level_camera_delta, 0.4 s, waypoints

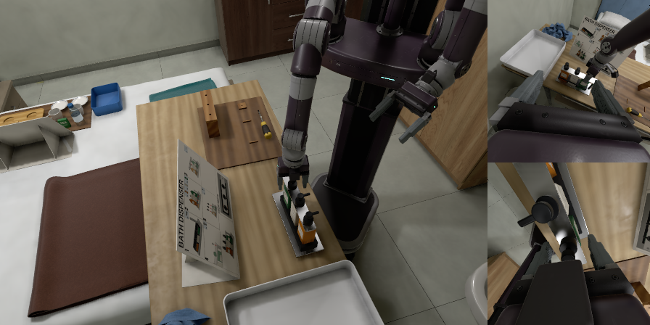R 106 909 665, 2 100 0, -100 2 -3, 72. L 352 638 647, -72 55 -43, -52 0 86, 94. Base. Camera 1062, -5 76 65, 100 7 0

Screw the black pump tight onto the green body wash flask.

R500500500500492501500 L500500500 B500500500
